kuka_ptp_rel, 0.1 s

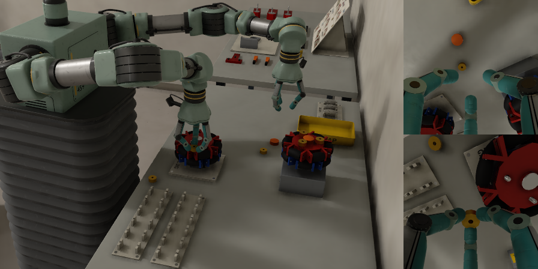R joints 108 10 -113 104 -100 80 -156, 435 4 954, 0 0 -100, 75 66 0, 18, tips 0 -17 145, 15 8 146, -15 9 146. L joints 96 28 -93 53 -124 114 -7, 645 280 999, 0 0 -100, 99 11 0, 38, tips 0 27 147, 23 -14 147, -24 -14 147. Torso joints 364. Base. Camera 804 -1086 1651, -26 83 -50, 95 32 2

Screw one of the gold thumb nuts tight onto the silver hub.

R: PTP_REL {A1 0.00, A2 -1.89, A3 0.46, A4 -0.99, A5 0.36, A6 0.19, A7 -1.28}
R: GRIP(3.7)
R: SET_index({index_x -0.4, index_y 1.0, index_z 0.0})
